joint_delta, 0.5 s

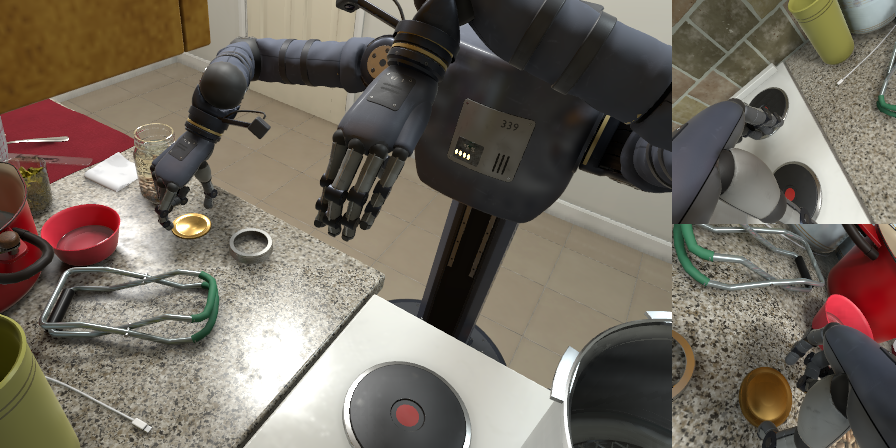R joints 29 78 -20 125 61 -77 44, 475 -366 29, 0 0 -100, 100 -9 0, 43, tips 15 7 119, 15 87 121, 6 44 75, -10 40 66, -21 39 60. L joints 119 12 -82 91 82 -96 78, 508 -38 252, 0 0 -100, -100 0 0, 96, tips 15 12 123, 21 -106 124, 4 -106 125, -13 -107 122, -28 -104 102. Torso joints 619. Camera 887 157 559, -67 -38 -64, -56 83 9

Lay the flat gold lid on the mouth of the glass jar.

R464507492502476538512499t500500500i500500500m500500500r500500500l500500500 L500499500499500500500500
